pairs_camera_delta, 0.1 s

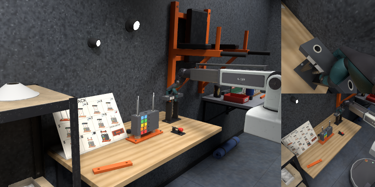R 237 47 1776, 10 97 21, -81 -4 59, 34, tips 18 16 122, 21 70 123, 4 59 122, -13 62 119, -28 93 103. Base. Camera 586, 2 -98 -21

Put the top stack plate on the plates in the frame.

position x=+1 y=-7 z=-2 rotation rx=+0.0 ry=+0.0 rz=-0.1 grip=-15 thumb thumb_x=+1 thumb_y=+28 thumb_z=-7 index index_x=+0 index_y=-17 index_z=-4 middle middle_x=+0 middle_y=-8 middle_z=-3 ring ring_x=+1 ring_y=-4 ring_z=-1 little little_x=+1 little_y=-1 little_z=+1 | base forward=+0 left=+0 turn_left=+0.0
